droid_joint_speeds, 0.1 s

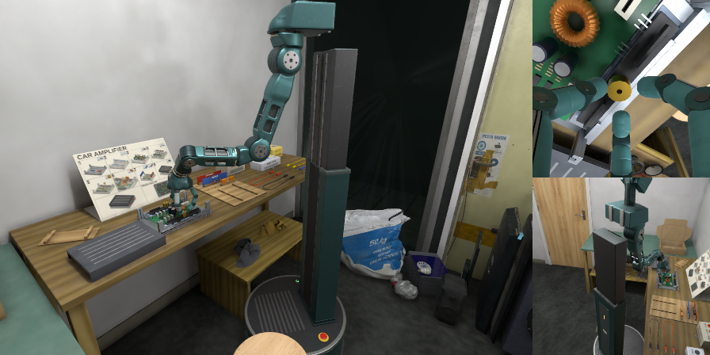R joints -9 13 84 -32 -74 -124, 499 7 905, -1 0 -100, -70 71 1, 32, tips 0 -24 153, 22 13 152, -21 12 153. Torso joints 827. Base. Camera 389 1072 1422, -20 -91 -35, -98 22 0

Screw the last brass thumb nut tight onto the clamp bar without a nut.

[0.37, -0.21, 0.27, 1.44, 0.74, -2.44, 0.79, 0.000, 0.000, 0.000, -0.010, -0.004, 0.004, 0.000, 0.000, 0.000, 0.000, 0.000, 0.000, 0.00]
